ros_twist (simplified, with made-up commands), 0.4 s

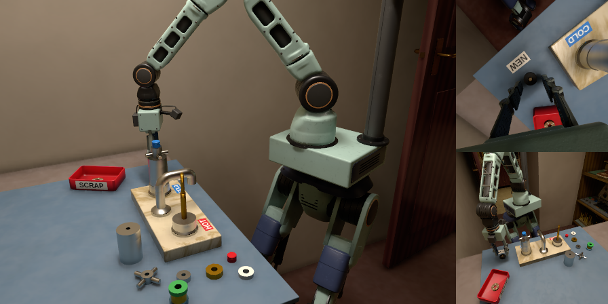R 345 -353 68, 0 1 -100, 68 73 1, 50. Base. Camera 992 601 581, -66 -65 -39, -70 71 0

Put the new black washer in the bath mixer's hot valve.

twist: {linear: {x: -0.006, y: -0.002, z: -0.016}, angular: {x: -0.01, y: -0.01, z: -0.01}}
gripper: {position: 0.050}
cmd_vel: {linear: {x: 0.000, y: 0.000}, angular: {z: 0.000}}
